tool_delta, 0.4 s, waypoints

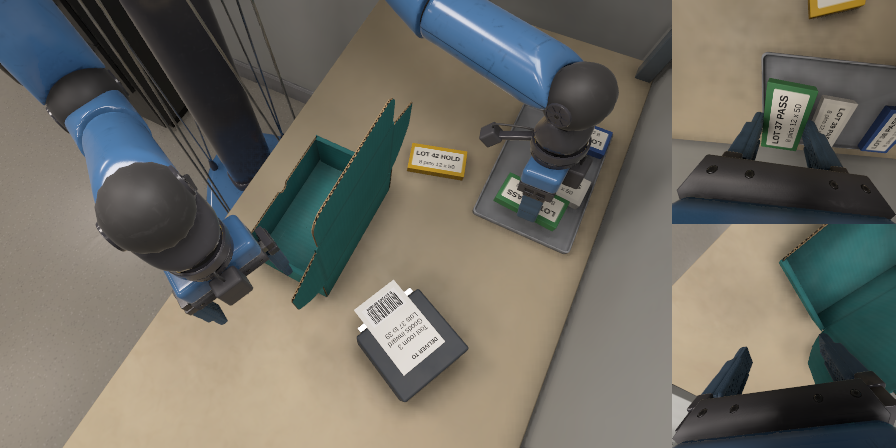R -148 513 124, 12 99 -7, 80 -6 60, 94. L 283 609 288, 15 98 -10, 56 0 83, 56. Base. Camera 679, -6 92 38, 100 7 0

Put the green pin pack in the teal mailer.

R501500500 L495500472500500500488 B500500500
